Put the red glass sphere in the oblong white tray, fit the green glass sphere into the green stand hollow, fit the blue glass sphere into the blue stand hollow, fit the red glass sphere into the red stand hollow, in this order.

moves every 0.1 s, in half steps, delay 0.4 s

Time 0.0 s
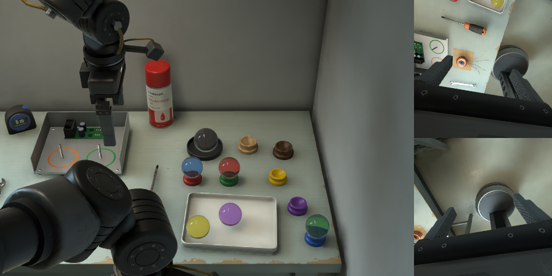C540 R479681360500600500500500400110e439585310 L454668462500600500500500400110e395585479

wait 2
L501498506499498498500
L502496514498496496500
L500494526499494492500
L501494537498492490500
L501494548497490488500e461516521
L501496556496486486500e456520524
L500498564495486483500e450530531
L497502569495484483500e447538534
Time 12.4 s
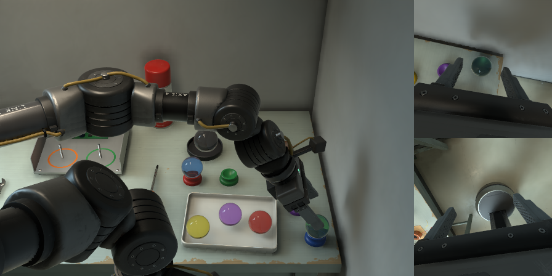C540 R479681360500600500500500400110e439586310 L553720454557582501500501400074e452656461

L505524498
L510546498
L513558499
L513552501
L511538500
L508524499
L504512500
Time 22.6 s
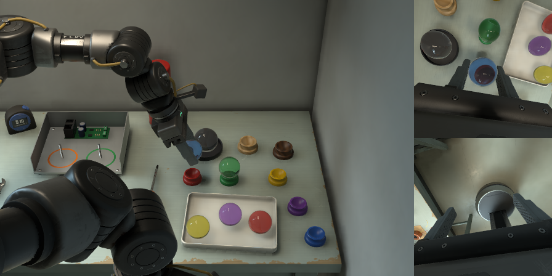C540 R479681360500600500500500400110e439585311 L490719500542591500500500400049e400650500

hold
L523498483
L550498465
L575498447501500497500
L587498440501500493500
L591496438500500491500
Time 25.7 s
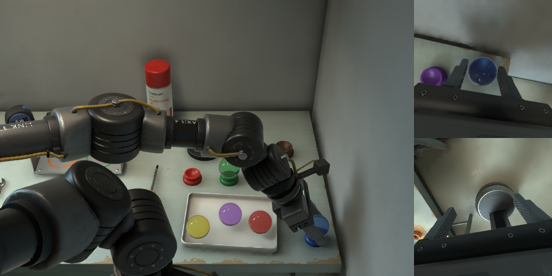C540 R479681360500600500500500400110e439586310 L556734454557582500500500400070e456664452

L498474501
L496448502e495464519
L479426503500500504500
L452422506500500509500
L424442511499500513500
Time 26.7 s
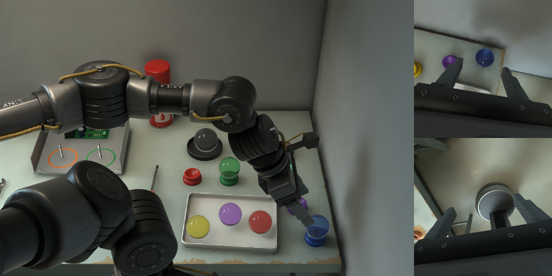C540 R479681360500600500500500400110e439585311 L542717456551586500500500400074e448653468

L469518503
L489508500
hold
hold
hold
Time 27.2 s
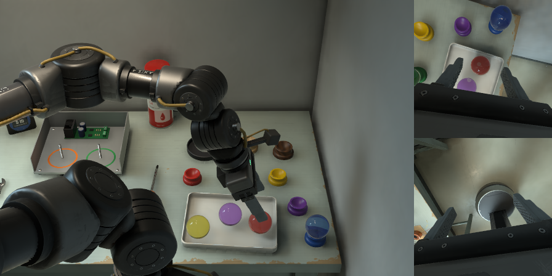C540 R479681360500600500500500400110e439585310 L524721460542591500500500400074e437653479

L504526500
L509554500
L512568501
L513560501
L509546500
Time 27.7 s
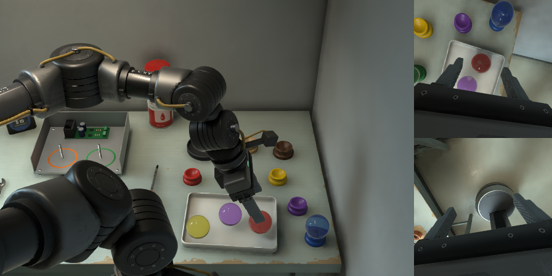C540 R479681360500600500500500400110e439585310 L524722460542591500500499400074e438654479

L504530500
L502514499
hold
hold
L500500500500500500460
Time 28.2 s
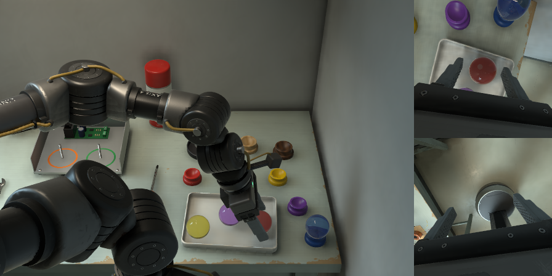C540 R479681360500600500500500400110e439585310 L527736460542591500500499400074e440661476

L500498500500500500460
L499498498500500500460
L499498498500500500460
L500500500502500499490
L500500500500500500490
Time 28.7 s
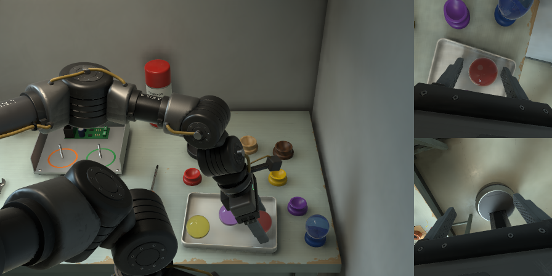C540 R479681360500600500500500400110e439585310 L527737460542591500500499400058e440662475

L500498500500500500490
L500490500
L500478500
L499462498
L499448498
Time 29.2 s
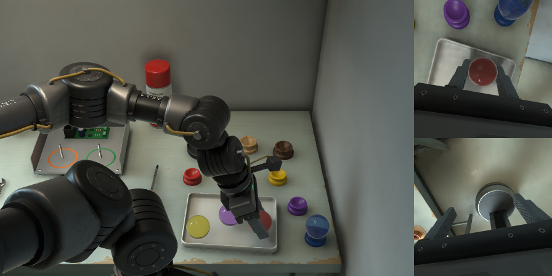C540 R479681360500600500500500400110e439585310 L527737460542591500500500400049e440662475

L500436500e501460506
L500434500e502462504
L500442500e501472502
L499458498e499478503
L500476500
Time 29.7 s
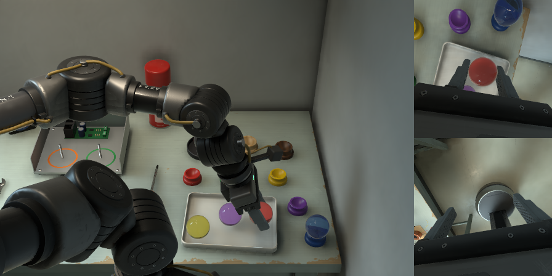C540 R479681360500600500500500400110e439585311 L527727460542591500500500400049e440656477

hold
L500496500
L499498498
hold
L489498509
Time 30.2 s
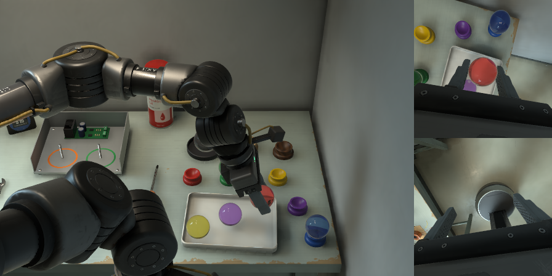C540 R479681360500600500500500400110e439586310 L527718460542591500500500400049e440651477

L472498530
L451498552
L434496568
L426496576
L427496578
L426496576
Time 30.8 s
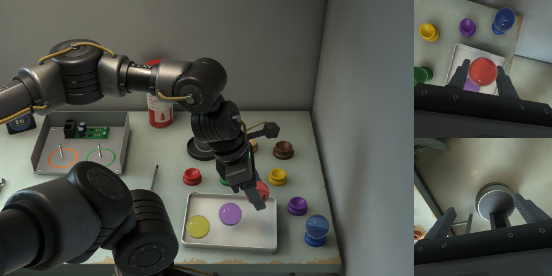C540 R479681360500600500500500400110e439586310 L521718465542591500500500400049e434652482

L426498576500502500500
L426506576
L428522575
L442544562
L463562540
